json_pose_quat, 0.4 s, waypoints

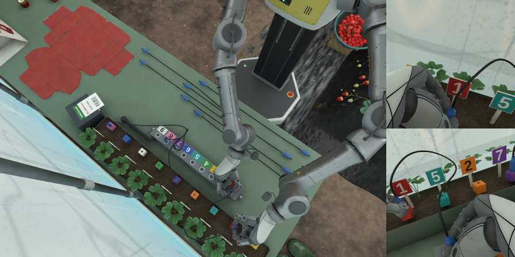R 806 239 867, 34 67 -66, 87 -48 -5, 2, tips 18 39 121, 19 66 124, 7 49 67, -11 46 60. L 903 310 914, 37 -61 -70, -86 -51 0, 2, tips 18 -38 122, 19 -65 122, 7 -48 67, -11 -47 60. Base. Camera 932 191 1817, -23 -23 -95, -63 78 -3
{"right": {"position": [0.806, 0.239, 0.867], "rotation": [0.227, -0.790, -0.454, -0.343], "gripper": 0.002, "thumb": [0.018, 0.039, 0.121], "index": [0.019, 0.066, 0.124], "middle": [0.007, 0.049, 0.067], "ring": [-0.011, 0.046, 0.060]}, "left": {"position": [0.903, 0.310, 0.914], "rotation": [0.191, 0.800, -0.458, 0.338], "gripper": 0.002, "thumb": [0.018, -0.038, 0.122], "index": [0.019, -0.065, 0.122], "middle": [0.007, -0.048, 0.067], "ring": [-0.011, -0.047, 0.060]}, "base": [0.000, 0.000, 0.000]}

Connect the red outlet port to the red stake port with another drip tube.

{"right": {"position": [0.785, 0.215, 0.888], "rotation": [0.211, -0.794, -0.470, -0.324], "gripper": 0.006, "thumb": [0.018, 0.036, 0.121], "index": [0.019, 0.069, 0.123]}, "left": {"position": [0.880, 0.328, 0.927], "rotation": [0.177, 0.801, -0.471, 0.323], "gripper": 0.006, "thumb": [0.018, -0.036, 0.122], "index": [0.019, -0.069, 0.122]}}
